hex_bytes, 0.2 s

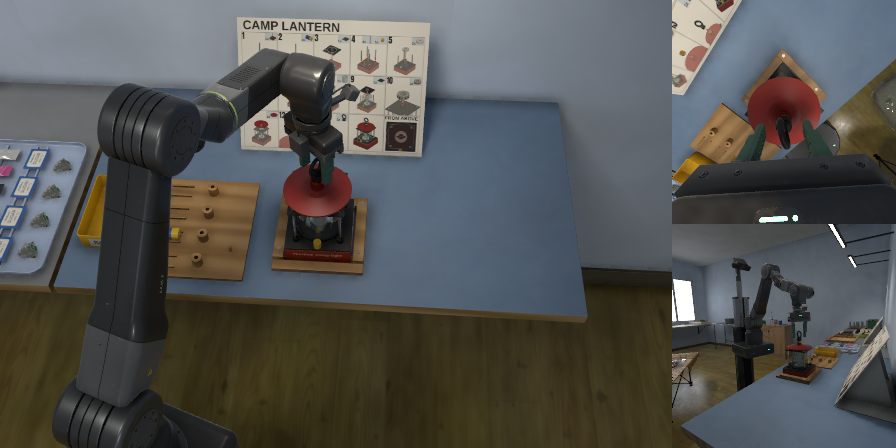R -66 1067 940, 0 100 0, 68 0 -73, 52. Camera 2067, -2 80 60, 100 3 0

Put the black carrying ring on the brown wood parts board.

7FD8008057FB7FFC96868
